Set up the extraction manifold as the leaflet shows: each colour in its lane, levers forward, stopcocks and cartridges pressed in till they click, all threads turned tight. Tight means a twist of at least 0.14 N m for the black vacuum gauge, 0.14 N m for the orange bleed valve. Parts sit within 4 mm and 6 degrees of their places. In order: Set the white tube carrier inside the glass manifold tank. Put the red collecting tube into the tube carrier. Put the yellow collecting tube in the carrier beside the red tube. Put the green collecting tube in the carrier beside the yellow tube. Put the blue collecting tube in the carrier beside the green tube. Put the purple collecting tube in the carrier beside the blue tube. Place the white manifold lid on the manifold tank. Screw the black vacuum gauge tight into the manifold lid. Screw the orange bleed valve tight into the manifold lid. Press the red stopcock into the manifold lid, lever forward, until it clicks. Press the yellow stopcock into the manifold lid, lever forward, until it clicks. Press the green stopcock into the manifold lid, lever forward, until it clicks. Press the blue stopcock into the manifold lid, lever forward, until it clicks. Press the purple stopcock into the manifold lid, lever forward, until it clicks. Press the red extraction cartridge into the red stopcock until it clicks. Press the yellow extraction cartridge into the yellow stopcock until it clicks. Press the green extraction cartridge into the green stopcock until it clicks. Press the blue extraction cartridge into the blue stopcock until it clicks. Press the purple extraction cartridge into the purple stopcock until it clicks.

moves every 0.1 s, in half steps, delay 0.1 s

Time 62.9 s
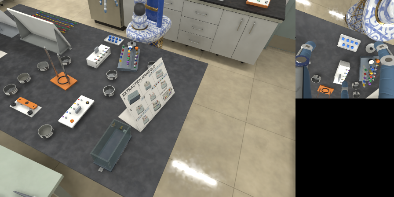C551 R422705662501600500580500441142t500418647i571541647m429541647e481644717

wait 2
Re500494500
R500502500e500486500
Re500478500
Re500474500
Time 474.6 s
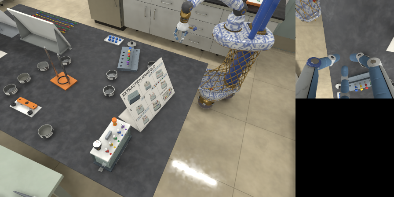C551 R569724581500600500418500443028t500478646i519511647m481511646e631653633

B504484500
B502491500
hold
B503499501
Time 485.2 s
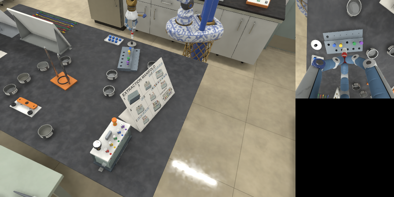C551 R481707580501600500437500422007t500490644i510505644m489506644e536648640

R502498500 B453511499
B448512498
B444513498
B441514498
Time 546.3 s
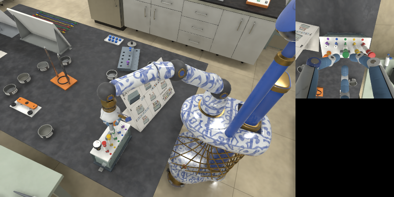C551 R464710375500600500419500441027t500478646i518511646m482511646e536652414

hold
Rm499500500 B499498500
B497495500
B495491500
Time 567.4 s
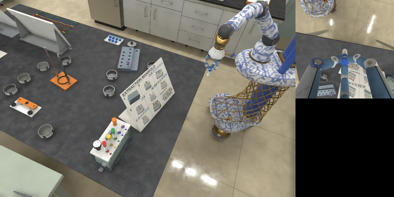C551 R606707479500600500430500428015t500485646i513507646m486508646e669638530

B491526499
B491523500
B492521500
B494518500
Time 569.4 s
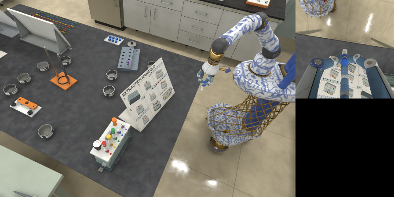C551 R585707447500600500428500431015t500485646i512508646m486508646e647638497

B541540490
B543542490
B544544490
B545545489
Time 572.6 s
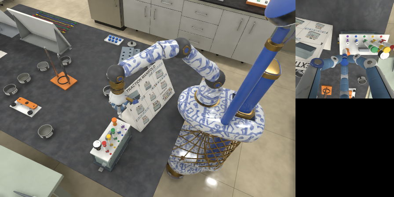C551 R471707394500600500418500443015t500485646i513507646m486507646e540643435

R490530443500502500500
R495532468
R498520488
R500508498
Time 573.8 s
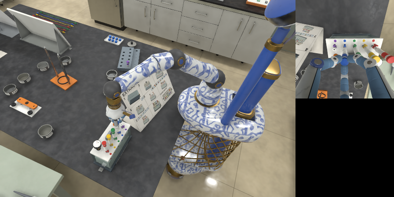C551 R468717384500600500417500444015t500485646i513507646m486507646e536649430

R500522500t499516491i482489488m519489488
R500524500
R498522500
hold
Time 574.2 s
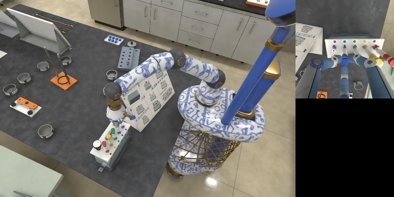C551 R468720384500600500417500444014t500485645i513507645m486507645e536649430

hold
R500514500502500498500
hold
hold
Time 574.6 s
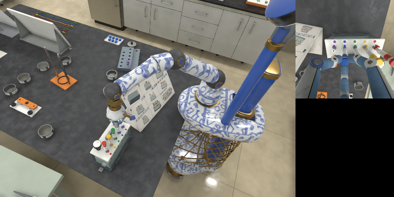C551 R468720384500600500417500444014t500485645i513507645m486507645e535649430

R500506500
R500498500t499512494i486491492m514492492
R498496500t500504498i495497498m505497498
Rt500499500i501500500m499500500
R500496500t500499500i501501500m499500500
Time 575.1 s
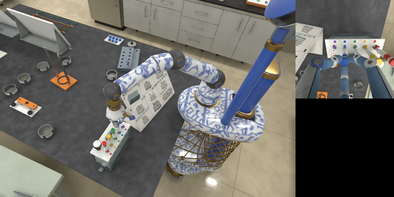C551 R468719384501600500417501444016t500484645i514508646m486508646e535650429

R502494500
R502490500t500500499m500500499
R500482502i500500499
R498464509
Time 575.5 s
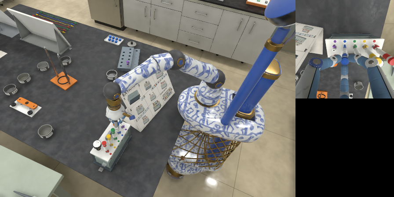C551 R468717384501600501417501444019t500483645i515509646m484508645e536649429

R494448520t500497501i503502500m498501501
R487446544500502500500t500496501i504502501m497502501
R481452563500504500500m497502501
R480464561t500498501i502501501m498502501
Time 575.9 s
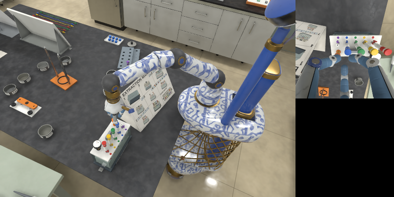C551 R466707390500600500417500444024t500480646i517510646m483509646e536647433

R485476546500502500500
R493488524
hold
hold
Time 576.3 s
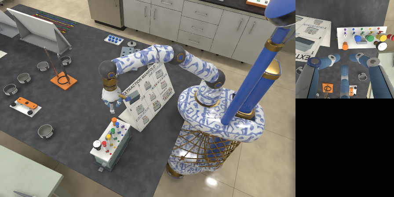C551 R463703399500600500416500445027t500478646i518511647m481511646e536647435

R500500500
B500500499
B501500492
B503499478
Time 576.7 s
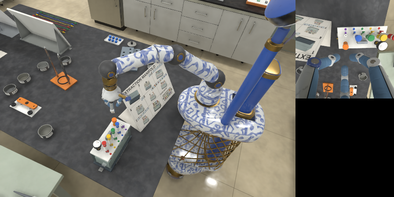C551 R463703399500600500416500446027t500478646i518511647m481511647e536647436

B506497462
B507496449
B508495439
B509495432
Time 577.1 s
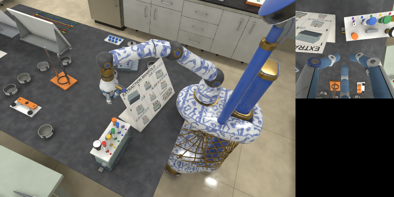C551 R457703420500600500410500456027t500478646i518511647m481511647e533647450

B510495429
B510495430
B509495435
B508495444
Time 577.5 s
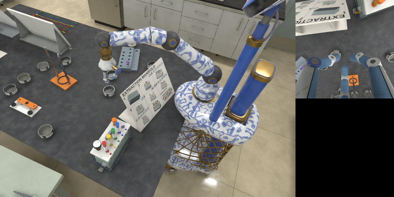C551 R452703457500600500403500476027t500478646i518511647m481511647e533647470

B506496456
B504498471
B502499486
hold
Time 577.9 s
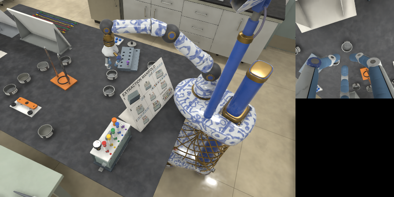C551 R453703478500600500401500487027t500478646i518511647m481511647e534647479

hold
hold
R504510518500502500500
R509524541
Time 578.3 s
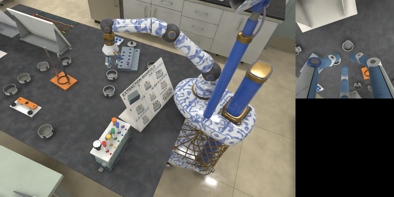C551 R453703479500600500401500488027t500478646i518511647m481511647e534647480

R514536567500504500500
R517546582500506500500
R519552590500508500500
R517552590500506500500
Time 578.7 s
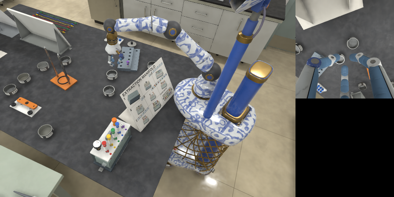C551 R456712493501600500400501491027t500478646i518511647m481511647e537646489

R517552590500506500500
R519552590500506500500
R519552592500508500500
R519552592500508502500
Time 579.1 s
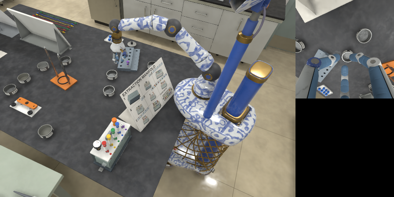C551 R460723513501600499400501496027t500478646i518511647m481511647e539650498

R519554590502506502500
R519552590502506500500
R517552590500508500500
R517552592500508500500
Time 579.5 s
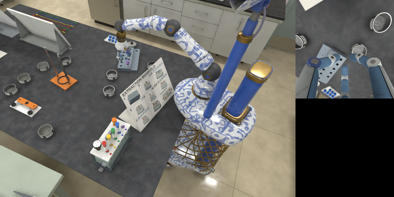C551 R464735533501600499400501502027t500478646i518511647m481511647e539658507

R519554590502506500500
R517556582502506502500
R513552561
R507542535500502500500
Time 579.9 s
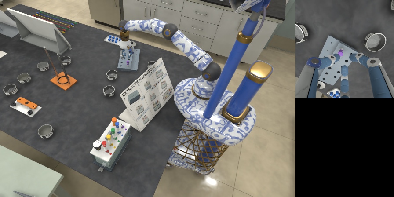C551 R467747551500600499400500506027t500478646i518511647m481511647e538669514

R503524516
hold
R500500500
hold
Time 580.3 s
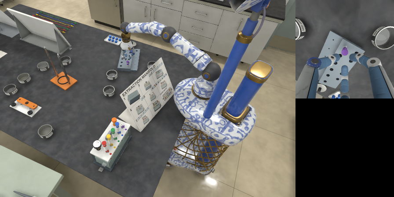C551 R468751554501600499400501507027t500478646i518511647m481511647e537672515

R500502498
R502512498
R501522496
R501528496
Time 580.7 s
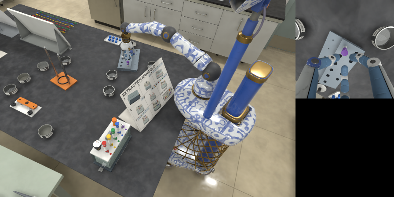C551 R468753554501600499400501507027t500478646i518511647m481511647e537672515

R502528498500500502500
R500526500
R500524500
R500520500
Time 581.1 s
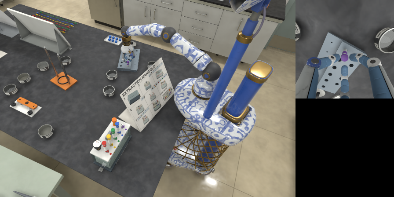C551 R468759553500600500400500507027t500478646i518511647m481511647e537674516

R500514500
hold
hold
Rt500503500i498499500m502499500
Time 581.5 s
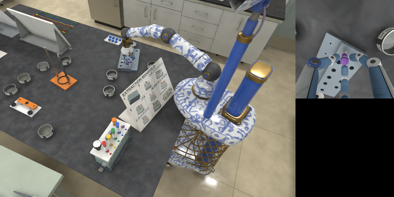C551 R468762553500600500400500507027t500478646i518511647m481511647e537675516

Rt500505500i496498500m504498500
Rt500505500m504498500
Rt500505500i496497500m504498500
Rt500505500i496497500m504497500
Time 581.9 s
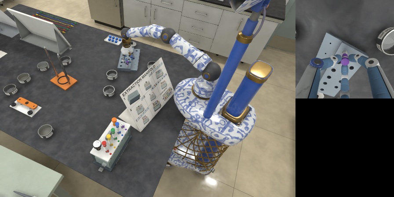C551 R468762553500600500400500507019t500484647i515509647m485509647e537675516

Rt500503499i496498498m504497498
Rt500508495i488493493m512493493
Rt500515491i481489487m520489487
Rt500517490i479488486m521488486
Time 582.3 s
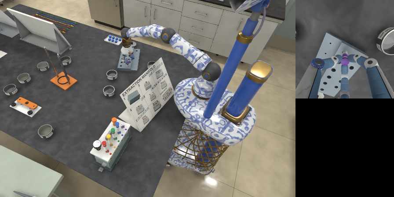C551 R468762553500600500400500507015t500485646i514508646m486508646e537675516

Rt500516492i480489487
Rt500515492
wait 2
R500488500
R498472502
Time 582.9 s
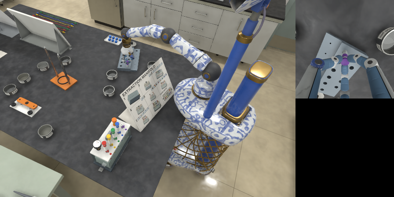C551 R468762553500600500400500507014t500486646i513507646m486508646e537674516

R500456502
R500442500
R502420498
R501404496
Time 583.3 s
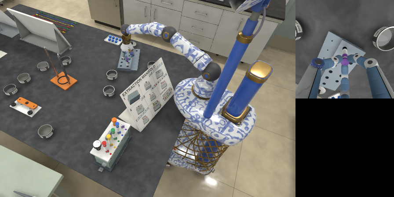C551 R468751554500600500400500507014t500486646i513507646m486508646e538669515

R501400485
R501404467500496498500
R504422440500492498500e519438476
R503438418500490500500e526430470
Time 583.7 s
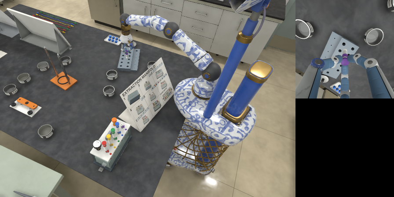C551 R468730549500600500400500505014t500486646i513507646m486508646e541658510

R505450405500490500500e525432464
R504454401500490498500
R504456401500488498500
R502458402498488498500
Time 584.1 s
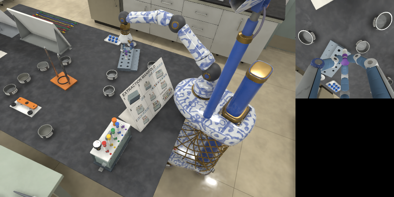C551 R469719528500600501400500497014t500486646i513507646m486508646e546644501

R502456403498488500500
R502456403498488500500
R504456401500488498500
R504456401500490498500
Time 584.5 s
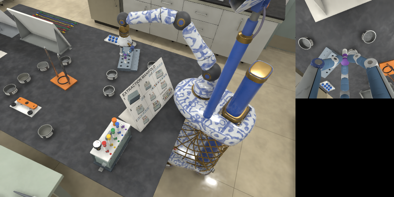C551 R469710507499600500401500488014t500486646i513507646m486508646e550636492

R502456402498490500500i480490488
R504456403498488500500
R502456403500488498500
R502458403500488498500
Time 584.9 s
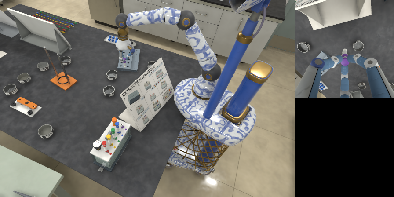C551 R470700486500600500402500480014t500486646i513508646m486508646e552631484

R502458403498488500500
R504458403498490500500
R504460401500490500500
R503466399500488500500
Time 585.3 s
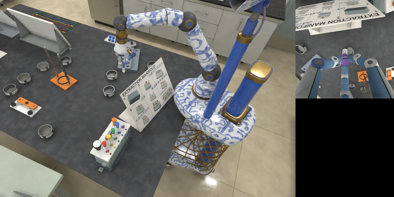C551 R471691465500600500404500472014t500486646i513508646m486508646e552629476

R503476397500488498500
R503482395498488498500
R502490393498488500500
R503498395500488500500
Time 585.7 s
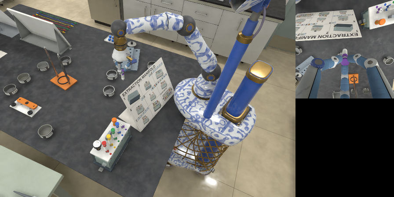C551 R471686443500600500407500463014t500486646i513508646m486508646e548631467

R505504395500488500500
R502510393498488500500
R503524399498488500500
R502540403498488500500
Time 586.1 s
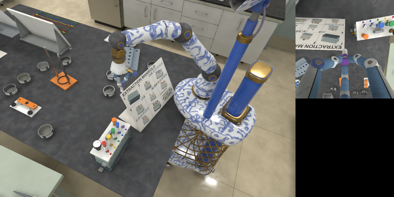C551 R472688420500600500411501455014t500486646i513508646m486508646e543636456

R502556412498488500500
R502568422498488502500
R501576428498488502500
R501578436500490500500
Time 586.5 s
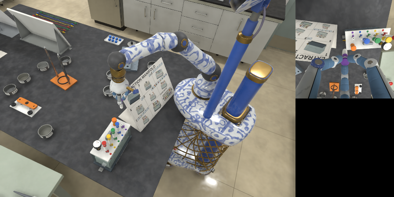C551 R472701401500600500415500447014t500486646i513508646m486508646e538642448

R501568455500494500500
R501550475498496500500
R500526492
hold
